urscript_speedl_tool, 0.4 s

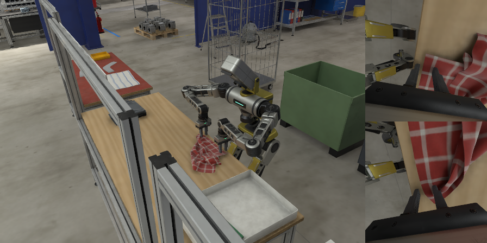R 85 1159 1752, 1 100 0, -83 1 -56, 32. L 202 1159 1550, 0 100 0, -89 0 -46, 32. Base. Camera 1977, -3 51 86, 100 6 0

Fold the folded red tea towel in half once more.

speedl(in_tool([0.000, 0.000, 0.018, -0.02, -0.02, 0.00]), a=5) # right
rq_move(180) # right
speedl(in_tool([0.000, 0.000, 0.017, 0.01, 0.02, 0.00]), a=5) # left
rq_move(181) # left
set_base([0.000, 0.000, 0.000])
